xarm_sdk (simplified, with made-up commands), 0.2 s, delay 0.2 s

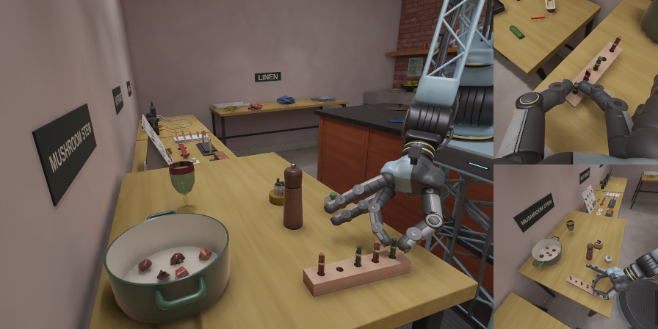R 595 345 66, 59 49 -64, 65 -76 1, 8, tips 0 -17 176, 30 125 157, 0 15 179, -30 123 158. Camera 960 740 384, -20 -93 -32, -97 23 -5
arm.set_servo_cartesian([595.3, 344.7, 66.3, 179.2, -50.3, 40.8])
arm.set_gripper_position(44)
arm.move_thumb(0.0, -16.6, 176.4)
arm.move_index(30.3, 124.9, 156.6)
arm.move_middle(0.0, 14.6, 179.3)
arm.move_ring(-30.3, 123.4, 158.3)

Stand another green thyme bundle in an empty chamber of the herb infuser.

arm.set_servo_cartesian([595.4, 344.9, 81.2, 179.2, -50.2, 40.8])
arm.set_gripper_position(0)
arm.move_thumb(0.0, -10.1, 174.1)
arm.move_index(30.3, 113.2, 165.6)
arm.move_middle(0.0, 4.7, 175.4)
arm.move_ring(-30.3, 113.6, 166.4)
